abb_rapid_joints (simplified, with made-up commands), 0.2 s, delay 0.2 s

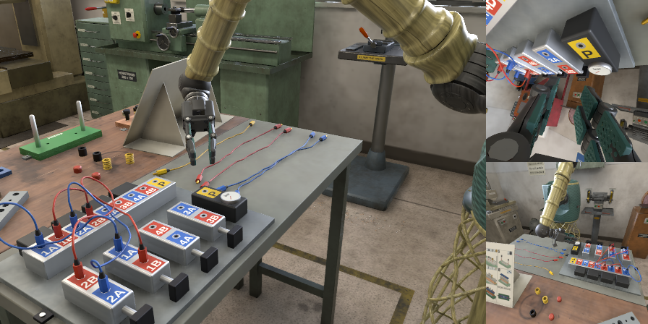R joints 134 23 -55 106 69 -94 17, 537 -599 151, 43 75 -50, -87 50 -1, 33. Torso joints 636. Camera 1036 171 548, -57 -71 -42, -77 63 -1
MoveAbsJ [133.8,23.3,-54.6,105.7,68.7,-94.0,16.6], v10, fine, tool0;
g_MoveTo 32.5;
Set_torso [635.6];

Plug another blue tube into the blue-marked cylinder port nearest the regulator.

MoveAbsJ [137.4,27.8,-57.9,113.7,78.8,-91.7,15.9], v200, fine, tool0;
